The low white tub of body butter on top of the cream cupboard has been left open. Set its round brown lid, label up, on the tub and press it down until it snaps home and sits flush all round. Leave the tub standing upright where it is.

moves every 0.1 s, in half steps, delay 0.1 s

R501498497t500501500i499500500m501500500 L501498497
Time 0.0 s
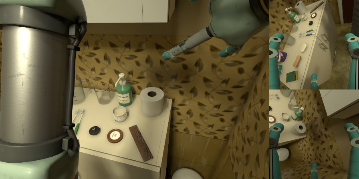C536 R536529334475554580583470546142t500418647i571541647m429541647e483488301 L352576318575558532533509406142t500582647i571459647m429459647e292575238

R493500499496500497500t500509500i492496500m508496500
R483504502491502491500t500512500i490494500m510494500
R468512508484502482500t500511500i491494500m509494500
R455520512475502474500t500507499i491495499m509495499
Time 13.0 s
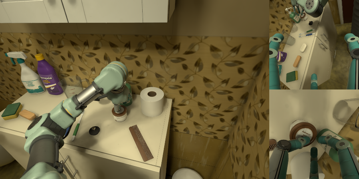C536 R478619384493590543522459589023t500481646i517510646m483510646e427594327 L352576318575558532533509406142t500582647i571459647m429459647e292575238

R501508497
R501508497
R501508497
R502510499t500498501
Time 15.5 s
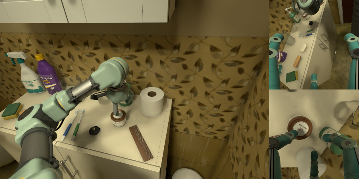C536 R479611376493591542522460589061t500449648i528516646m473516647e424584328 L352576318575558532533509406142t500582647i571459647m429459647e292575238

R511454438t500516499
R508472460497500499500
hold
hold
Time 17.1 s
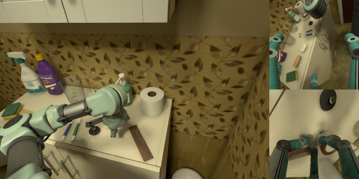C536 R475626357490592538514464592024t500480646i517510645m483510646e415587321 L351576318575558532533509406142t500582647i571459647m429459647e292575238

R501524515
R502516517
R504506521i501500501
R506502524e508510503
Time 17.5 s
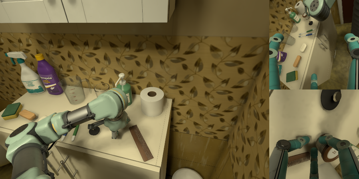C536 R475631360490592538514464592026t500479647i518510646m482510646e417595319 L351576318575558532533509406142t500582647i571459647m429459647e292575238

R506498524e509508504
R504498525
R504498521
R504496521
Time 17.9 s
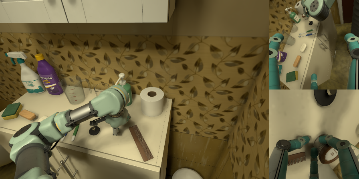C536 R475632364489592538514464592026t500479647i519510647m482510646e418596320 L351576318575558532533509406142t500582647i571459647m429459647e292575238

R504496516
R505498513
R504498507
hold
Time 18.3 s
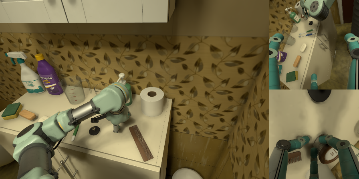C536 R476632368490592538514464592026t500479647i519510647m482510646e420597321 L351576318575558532533509406142t500582647i571459647m429459647e292575238

hold
hold
R501496488
R500494478
R499482467
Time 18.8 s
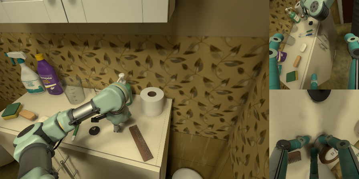C536 R476631367490592538514464592026t500479647i519510647m482510646e420597321 L352576318575558532533509406142t500582647i571459647m429459647e292575238

R498468462t500496500i503502500m496502501
R501440463t500488500i510506500m490506501
R501414468
R503394476
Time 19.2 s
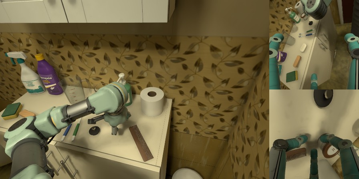C536 R475625361490592538514463592040t500471647i524513647m476514647e417590321 L352576318575558532533509406142t500582647i571459647m429459647e292575238

R505392484
R508402489
R507422492
R506452495
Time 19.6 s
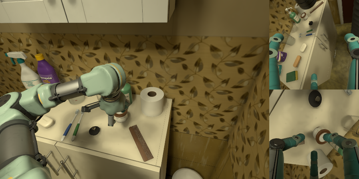C536 R476607358489592538514463592049t500467647i528516647m472516647e415569325 L351576318575558532533509406142t500582647i571459647m429459647e292575238

Rm500500499
hold
R502498499
hold
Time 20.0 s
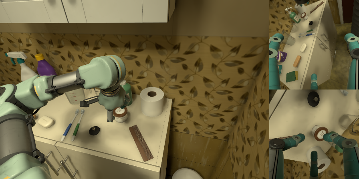C536 R476603358490592538514464592049t500467647i529516647m472516646e416563325 L351576318575558532533509406142t500582647i571459647m429459647e292575238

hold
hold
hold
hold
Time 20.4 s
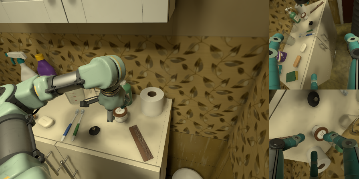C536 R476603358490592538514464592049t500467647i529516647m472516646e416563325 L352576318575558532533509406142t500582647i571459647m429459647e292575238

hold
hold
hold
hold
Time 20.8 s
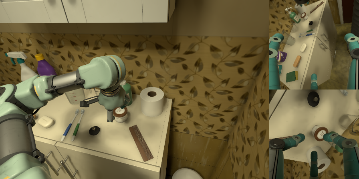C536 R476603358490592538514464592049t500467647i529516647m472516646e416563325 L352576318575558532533509406142t500582647i571459647m429459647e292575238

done
